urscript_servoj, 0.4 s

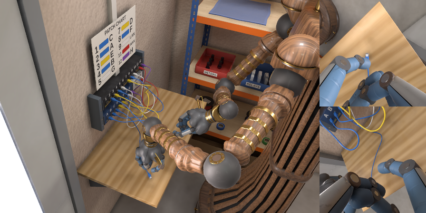R joints -14 32 -72 112 -19 -115 -101, 467 243 238, 74 2 -68, -68 7 -73, 0, tips 0 18 152, 27 0 179, 0 -24 110, -27 0 179. L joints 75 82 -117 113 -110 68 134, 543 423 113, 2 0 -100, -1 100 0, 0, tips 0 -33 116, 20 1 179, -1 8 149, -20 0 179. Torso joints 483. Base. Camera 266 1226 1254, 22 -72 -66, -94 -34 5
servoj([-0.2460, 0.5499, -1.2606, 1.9609, -0.3372, -2.0126, -1.7615]) # right
rq_move(255) # right
set_thumb([0.000, 0.018, 0.152]) # right
set_index([0.027, 0.000, 0.179]) # right
set_middle([0.000, -0.024, 0.110]) # right
set_ring([-0.027, 0.000, 0.179]) # right
servoj([1.3078, 1.4227, -2.0366, 1.9712, -1.9235, 1.1945, 2.3436]) # left
rq_move(255) # left
set_thumb([0.000, -0.033, 0.116]) # left
set_index([0.020, 0.001, 0.179]) # left
set_middle([-0.001, 0.008, 0.149]) # left
set_ring([-0.020, 0.000, 0.179]) # left
set_torso([0.483])
set_base([0.000, 0.000, 0.0000])

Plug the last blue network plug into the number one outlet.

set_thumb([0.000, 0.021, 0.150]) # right
set_middle([0.000, -0.026, 0.113]) # right
set_ring([-0.028, 0.000, 0.179]) # right
servoj([1.2912, 1.3462, -2.0462, 1.9426, -1.9842, 1.2425, 2.6515]) # left
set_thumb([0.000, -0.034, 0.120]) # left
set_index([0.020, 0.001, 0.178]) # left
set_middle([0.000, 0.017, 0.140]) # left
set_ring([-0.019, 0.000, 0.179]) # left
